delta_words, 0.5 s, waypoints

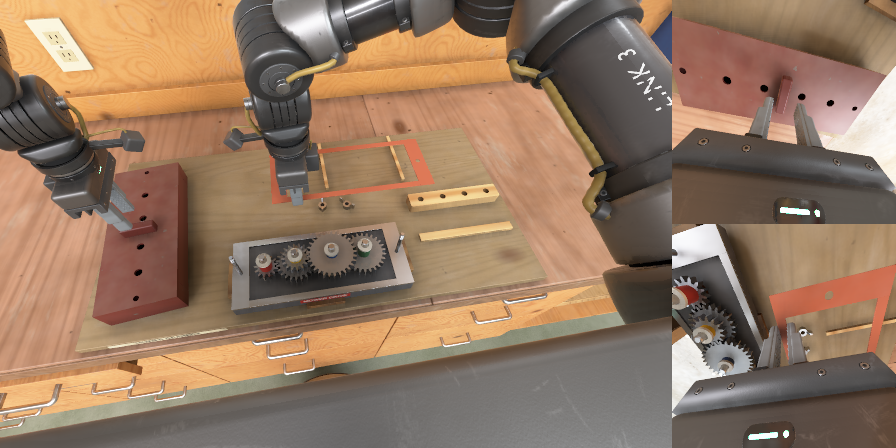R -75 455 364, 0 100 1, -16 -1 99, 11. L -372 437 305, -1 100 -1, 27 0 -96, 31. Base. Head -9 57. Camera 563, 0 84 55, 100 0 0

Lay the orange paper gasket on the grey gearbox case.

R left 58 up 29 near 185 tipaway 0 close 11 L right 0 B500500500
